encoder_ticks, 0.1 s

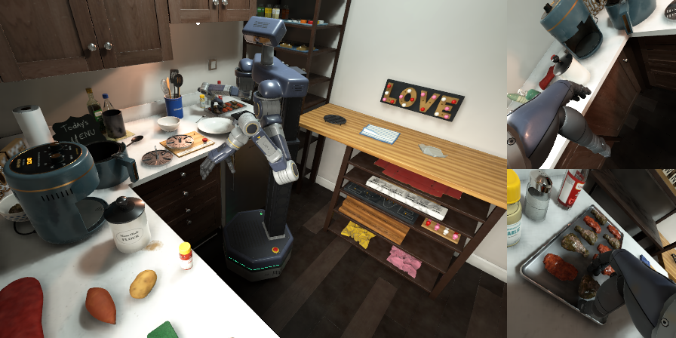R joints 99 60 -81 66 23 -99 109, 192 -697 19, -2 -1 -100, -81 -58 2, 55, tips 15 11 124, 24 80 126, 6 81 126, -10 40 66, -21 39 60. L joints 97 47 -46 121 65 -105 -6, 331 412 211, 0 0 -100, -100 0 0, 96, tips 15 12 123, 21 -106 124, 4 -106 125, -13 -107 122, -28 -104 102. Torso joints 679. Base. Camera 439 1274 818, -23 -79 -56, -97 25 5
3173,2730,1131,2799,2310,922,3286,55,15,11,124,24,80,126,6,81,126,-10,40,66,-21,39,60,3151,2584,1525,3428,2784,849,1982,96,15,12,123,21,-106,124,4,-106,125,-13,-107,122,-28,-104,102,679,0,0,2048

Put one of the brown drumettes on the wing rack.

3172,2730,1131,2800,2311,922,3286,58,15,10,124,24,78,126,6,79,126,-10,40,66,-21,39,60,3150,2584,1524,3427,2784,849,1982,96,15,12,123,21,-106,124,4,-106,125,-13,-107,122,-28,-104,102,679,0,0,2048
